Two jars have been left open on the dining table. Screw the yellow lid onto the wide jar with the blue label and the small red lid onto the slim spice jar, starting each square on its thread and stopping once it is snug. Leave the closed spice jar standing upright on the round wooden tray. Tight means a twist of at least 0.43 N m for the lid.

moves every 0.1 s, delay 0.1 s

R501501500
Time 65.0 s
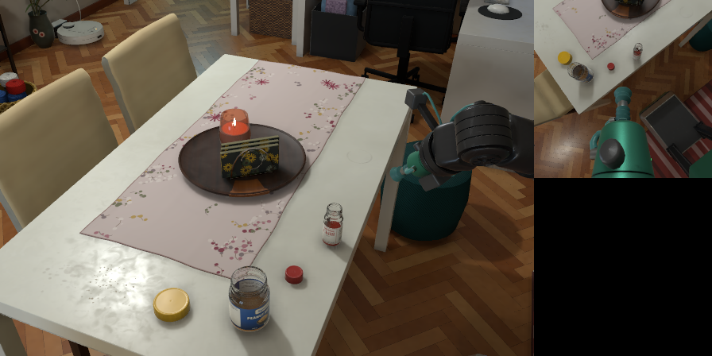C537 R553630426463574556576490564040e597603404

R494505500499499500500
R484512500498496500500
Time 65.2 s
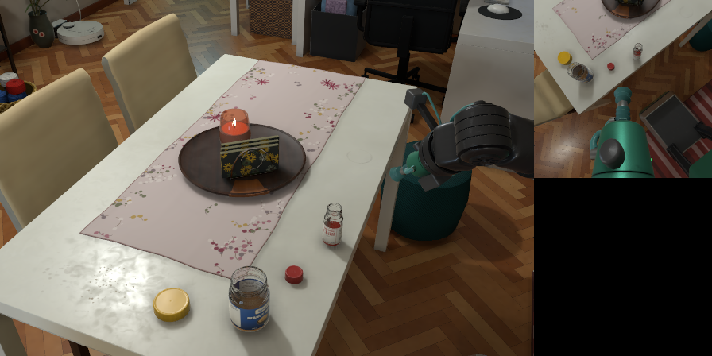C537 R553630426463574556576490564040e597603404

R471521500493491501500
R459530500485486504500
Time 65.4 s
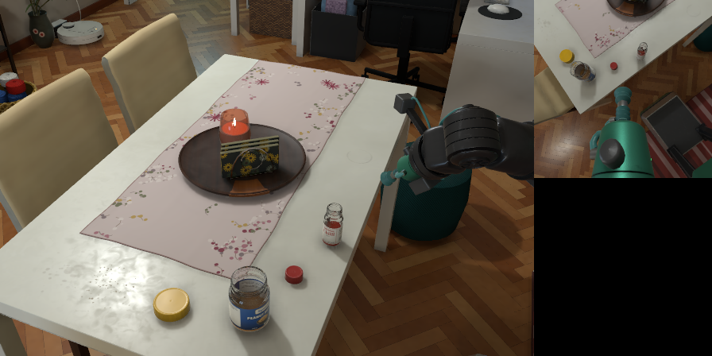C537 R546635427459576550572493569040e592606407

R452534501478484508500
R450534501474485513500
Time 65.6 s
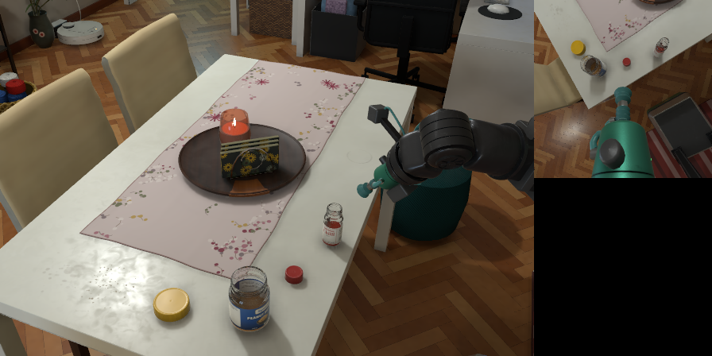C537 R538641427453580537565504576040e589608410

R449533501476487515500
R450532501481491514500
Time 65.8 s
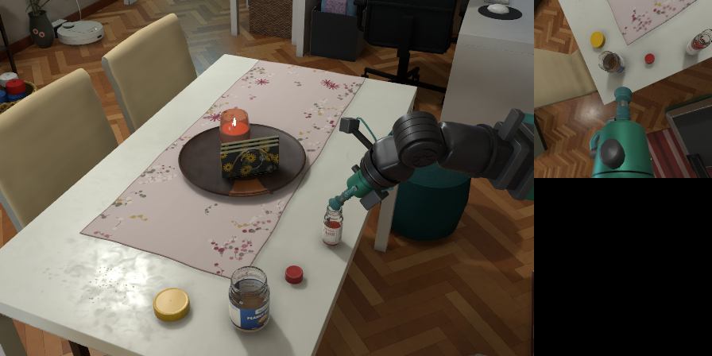C537 R526648427442580516556525579040e584613418

R450534501489493510500
R450534501499494505500
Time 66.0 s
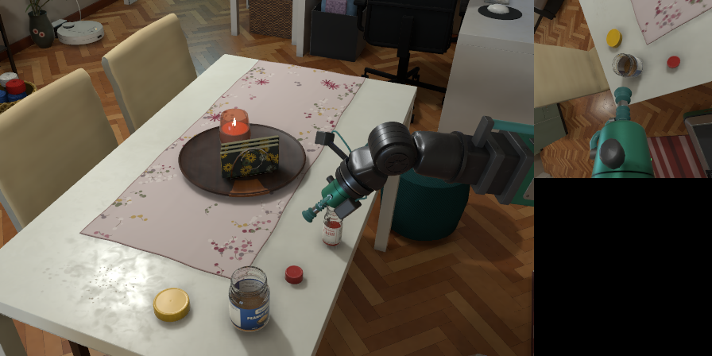C537 R515655428434575502548540578040e577620425

R451534501504494503500
R451535501506493502500
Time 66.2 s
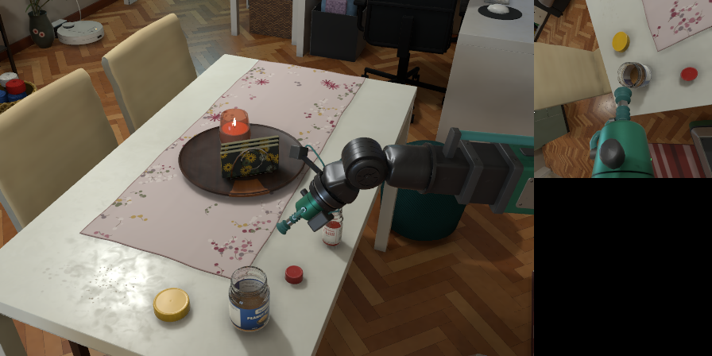C537 R504663428432573500543540581040e568627427

R452536501506493497500
R452537501506493490500
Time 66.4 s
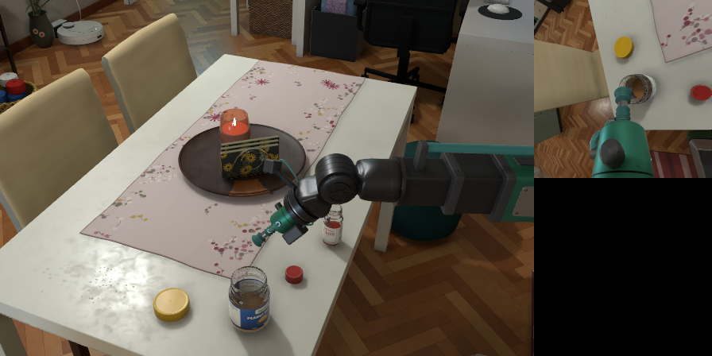C537 R493671428431573500538536585040e558634427

R453537501505493480500
R453538501505493469500
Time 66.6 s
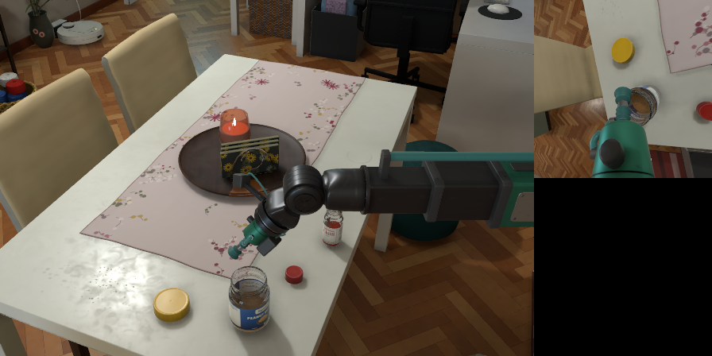C537 R482679429439579500537529588040e544638427

R453539501504492464500
R455540501503491463500
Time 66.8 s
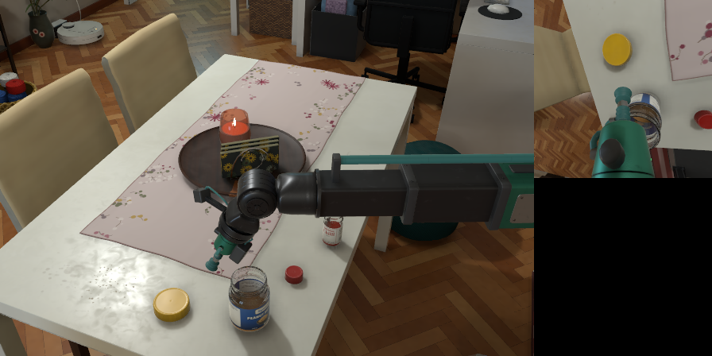C537 R472688429461592500538516591040e525640428

R461537502502492470500
R469531501501494482500
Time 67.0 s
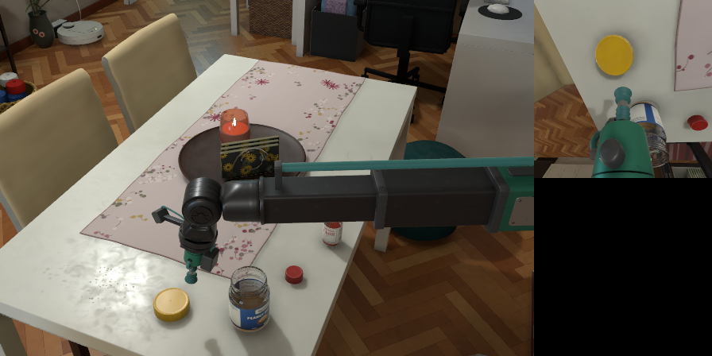C537 R462696429487599500534505594040e501644428

R480525500500495491500
R488519500500496496500
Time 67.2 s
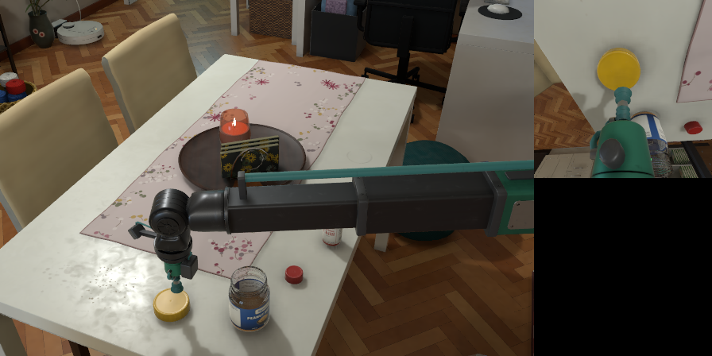C537 R456703430498600500531501595040e487649428

R495511500
R499504500
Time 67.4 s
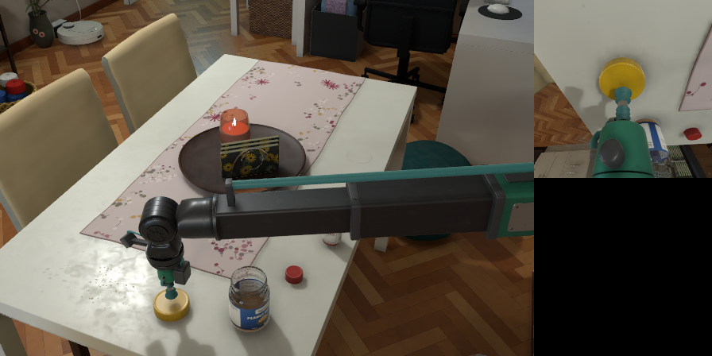C537 R453707430500600500528500596040e482653428

hold
hold
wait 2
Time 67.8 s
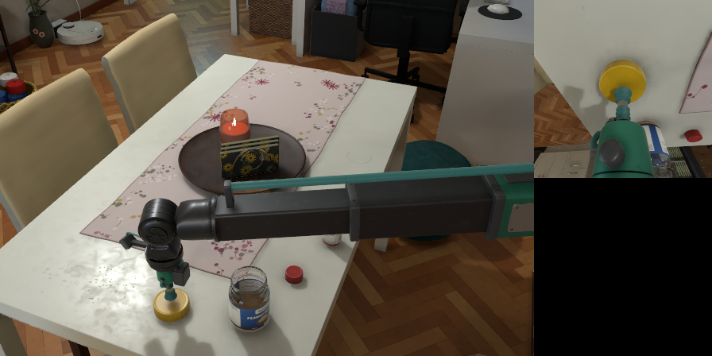C537 R453707430500600500528500596040e481654428

R501500499
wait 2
R501501500500500500460
R501506500
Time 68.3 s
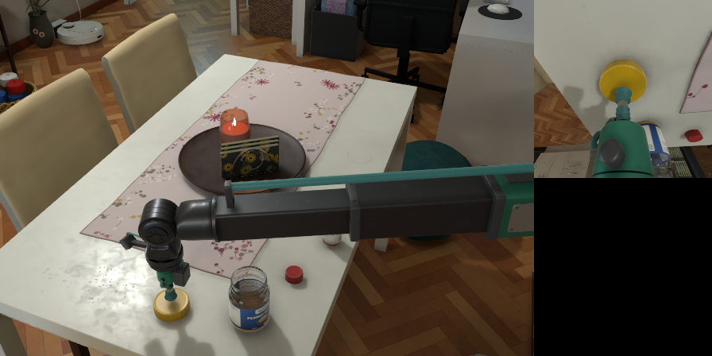C537 R453707430500600500528500596040e481654428

R500510500
R500510500
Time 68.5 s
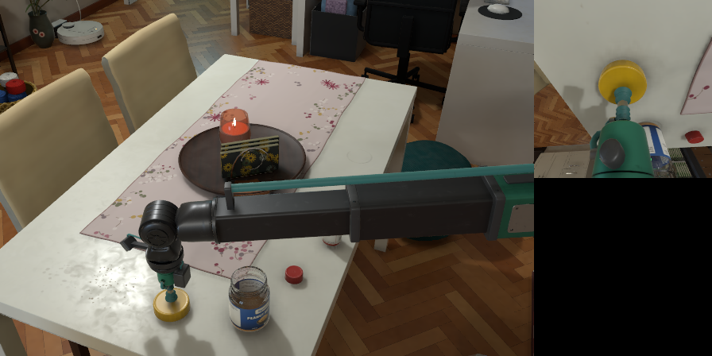C537 R453709430500600500528500596040e481655428

R500507500
hold
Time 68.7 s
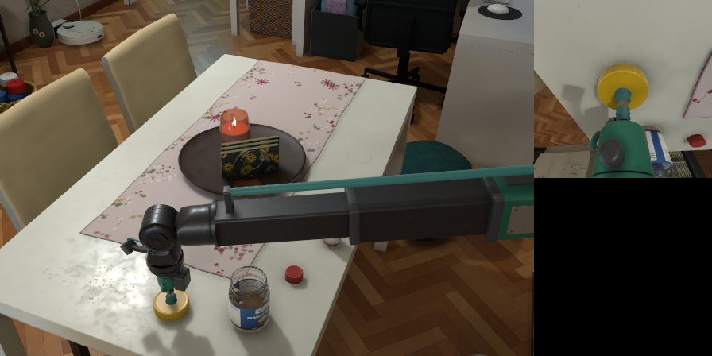C537 R453711430500600500528500596000e481657428

hold
R502490499
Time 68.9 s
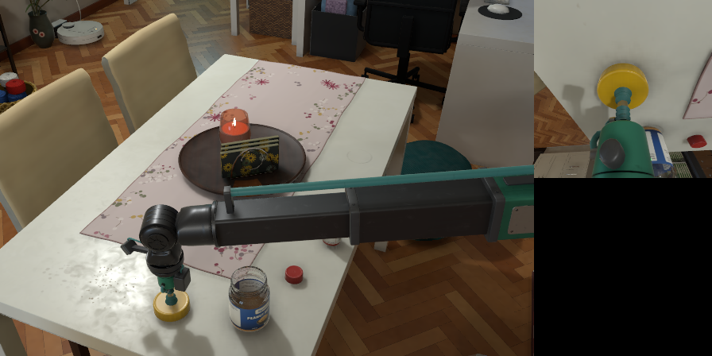C537 R453711430500600500528500596000e481658428

R504476499
R511459498
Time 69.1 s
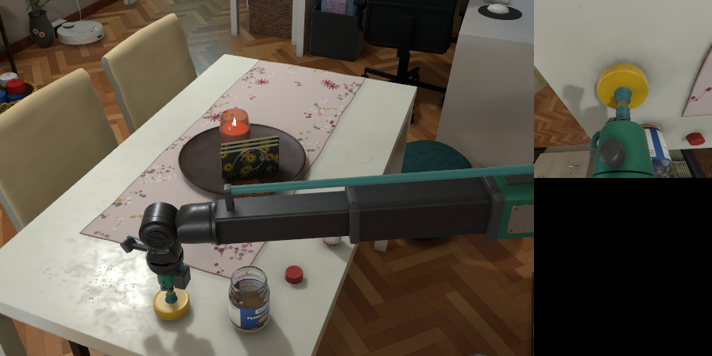C537 R453708430500600500528500596000e481656428

R518449497500499500500
R527447495
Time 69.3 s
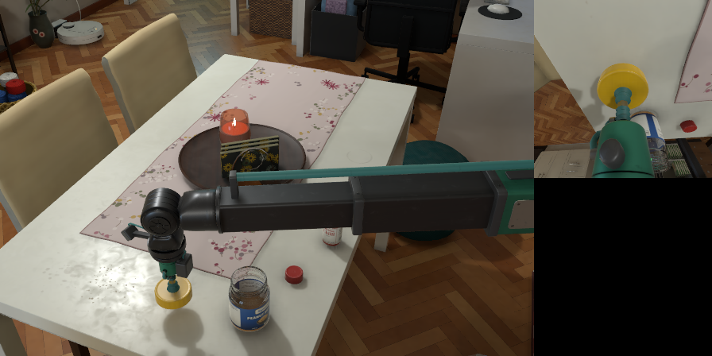C537 R456698429500600500528500596000e483649428

R535453494500499500500
R543464493500499500500
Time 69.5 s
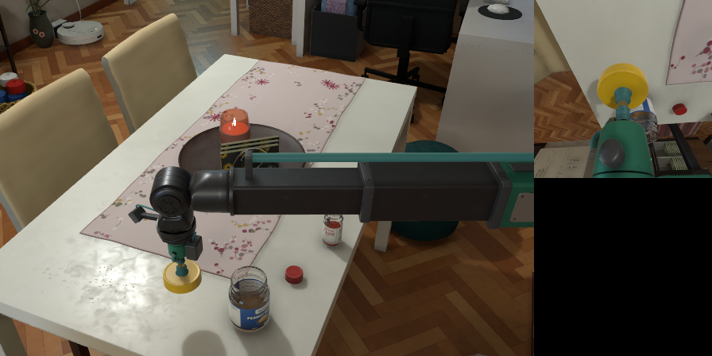C537 R462687428500600500527500596000e489638427

R550474492500499500500
R555488490500498500500
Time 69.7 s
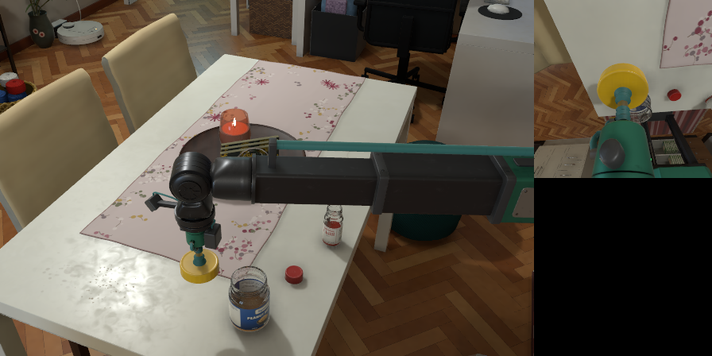C537 R472679427500600500526500596000e498631426

R553501490
R538506493500499500500
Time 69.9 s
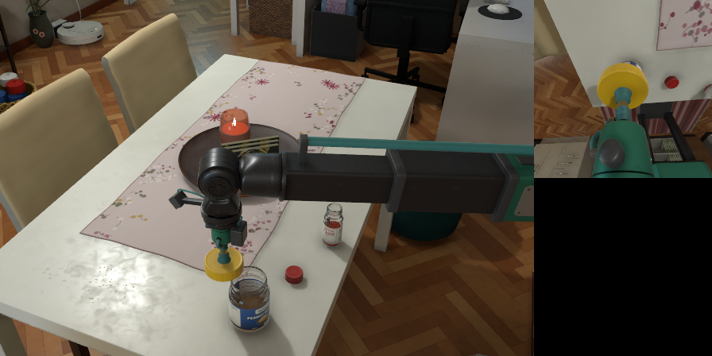C537 R487678424500600500525500597000e516629423

R519507497
R507507499
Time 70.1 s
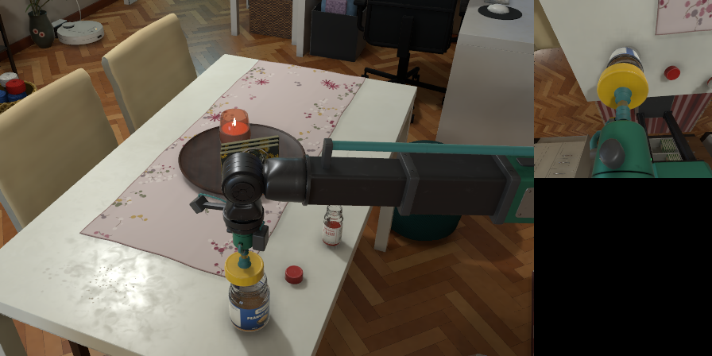C537 R491679423500600500524500597000e519630423

R503506499
hold
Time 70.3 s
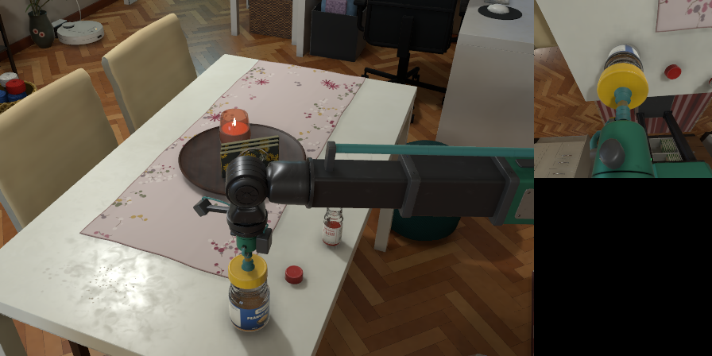C537 R492680423500600500525500597000e521631423

R501501500
hold
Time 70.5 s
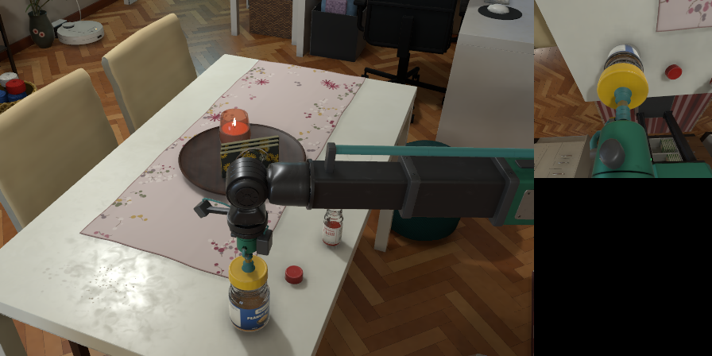C537 R492681423500600500525500597000e521632423

hold
R501505500
R501509500
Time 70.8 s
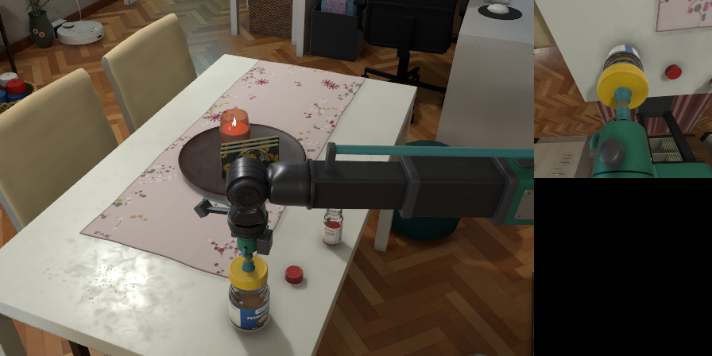C537 R492681423500600500525500597000e521632423

R501511500
R501511500
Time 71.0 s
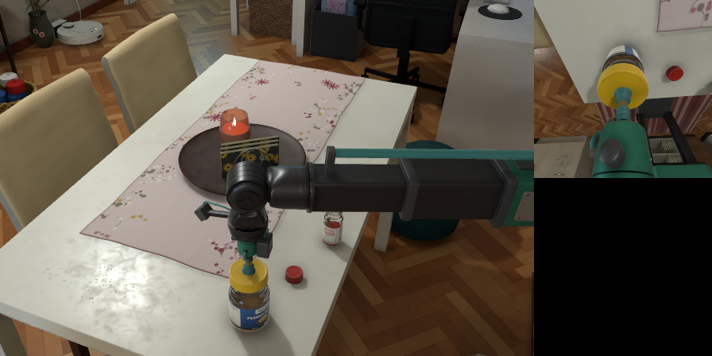C537 R492683423500600500525500597000e521634423

R501510500
R501507500
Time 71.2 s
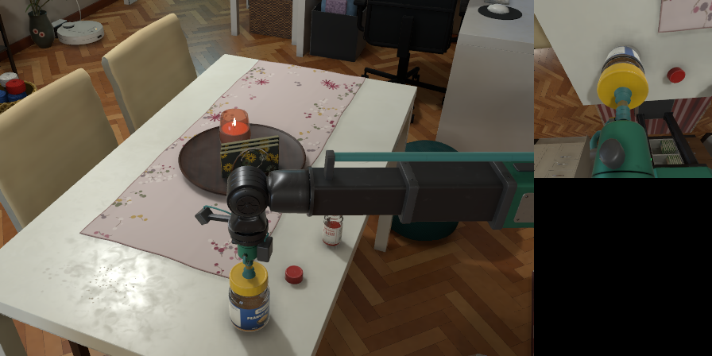C537 R492686423500600500525500597000e521636423

R501504500
hold
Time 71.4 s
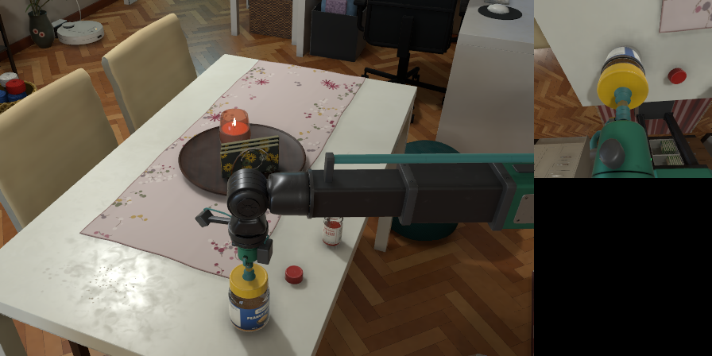C537 R492686423500600500525500597000e521637423

hold
R501505500500511500500
R501507500500525500500
